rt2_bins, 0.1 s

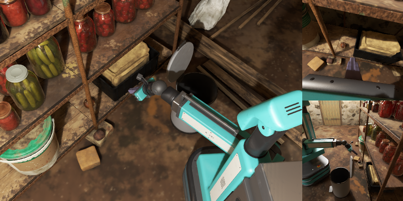R 554 511 426, 48 48 -74, 73 -69 3, 0. Camera -381 533 1760, 54 -8 -84, -8 -100 4

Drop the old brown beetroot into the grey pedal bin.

0 121 139 113 128 131 123 175
